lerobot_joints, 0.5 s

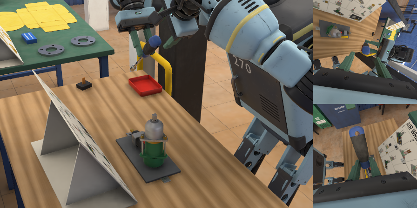R joints 110 41 -62 108 112 -76 -20, 447 -69 362, 1 67 -74, 100 -1 1, 26. L joints 130 36 -73 98 126 -73 69, 445 36 456, 1 -70 -71, 0 -71 70, 60. Torso joints 451. Base. Camera 924 925 849, -39 -76 -51, -89 45 2
{"right_j1.pos": 109.8, "right_j2.pos": 41.4, "right_j3.pos": -61.6, "right_j4.pos": 108.2, "right_j5.pos": 112.0, "right_j6.pos": -76.5, "right_j7.pos": -19.6, "right_grip.pos": 24, "left_j1.pos": 129.6, "left_j2.pos": 36.3, "left_j3.pos": -72.9, "left_j4.pos": 97.8, "left_j5.pos": 125.7, "left_j6.pos": -72.9, "left_j7.pos": 69.3, "left_grip.pos": 55, "t1.pos": 451.5, "forward.pos": 0.0, "left.pos": 0.0, "turn_left.pos": 0.0}

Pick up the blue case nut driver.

{"right_j1.pos": 110.2, "right_j2.pos": 40.4, "right_j3.pos": -61.4, "right_j4.pos": 108.2, "right_j5.pos": 111.9, "right_j6.pos": -76.0, "right_j7.pos": -18.2, "right_grip.pos": 0, "left_j1.pos": 128.9, "left_j2.pos": 36.0, "left_j3.pos": -72.9, "left_j4.pos": 98.6, "left_j5.pos": 125.1, "left_j6.pos": -71.4, "left_j7.pos": 69.7, "left_grip.pos": 55, "t1.pos": 451.3, "forward.pos": 0.0, "left.pos": 0.0, "turn_left.pos": 0.0}
